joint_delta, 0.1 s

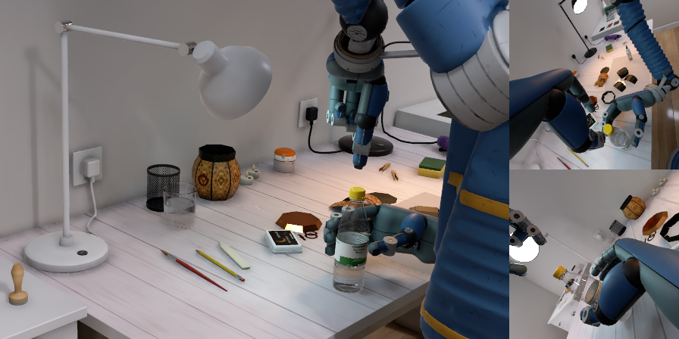R joints 75 31 20 110 -77 85 55, 438 -72 858, 9 100 0, 100 -9 0, 90, tips 26 17 198, 37 133 200, 7 133 199, -22 133 194. L joints 140 9 44 133 42 22 -75, 442 -57 1049, 1 -1 -100, -61 79 -1, 36, tips 26 -32 197, 26 -117 200, 11 -70 120, -18 -64 107. Torso joints 330. Camera -443 1267 1528, 62 -71 -32, -74 -67 6

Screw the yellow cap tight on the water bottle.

R500501499501501499500501t500500500i500500500m500500500r500500500 L550486488495535454496501t500500500i500500500m500500500r500500500
